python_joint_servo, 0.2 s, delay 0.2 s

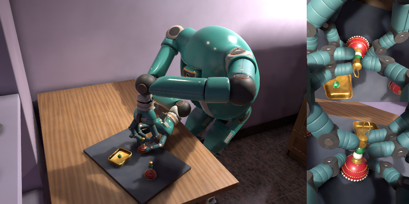R joints 83 -4 -67 79 -21 -81 155, 538 244 37, 91 24 -33, 32 -92 22, 46, tips 0 -25 146, 12 57 146, -12 19 146. L joints 107 73 -78 100 -85 83 166, 535 244 61, 0 0 -100, -43 90 -1, 7, tips 0 13 130, 12 -12 131, -12 -12 131. Torso joints 374. Base. Camera 902 924 663, -44 -75 -49, -87 49 4
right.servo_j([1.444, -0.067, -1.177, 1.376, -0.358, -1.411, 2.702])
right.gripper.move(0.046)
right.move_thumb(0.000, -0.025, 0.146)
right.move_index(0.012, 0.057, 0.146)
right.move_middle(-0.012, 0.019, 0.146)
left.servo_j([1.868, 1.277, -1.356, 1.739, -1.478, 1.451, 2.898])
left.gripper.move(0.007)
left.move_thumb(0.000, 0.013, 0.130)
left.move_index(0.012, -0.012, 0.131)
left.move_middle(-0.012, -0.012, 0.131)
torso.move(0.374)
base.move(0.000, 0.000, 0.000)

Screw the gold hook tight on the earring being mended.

right.servo_j([1.444, -0.068, -1.178, 1.374, -0.356, -1.411, 2.702])
right.gripper.move(0.031)
right.move_thumb(0.000, -0.020, 0.145)
right.move_index(0.012, 0.058, 0.146)
right.move_middle(-0.012, 0.013, 0.144)
left.servo_j([1.851, 1.281, -1.334, 1.739, -1.482, 1.462, 2.494])
left.gripper.move(0.005)
left.move_thumb(0.000, 0.011, 0.129)
left.move_index(0.012, -0.009, 0.129)
left.move_middle(-0.012, -0.009, 0.130)
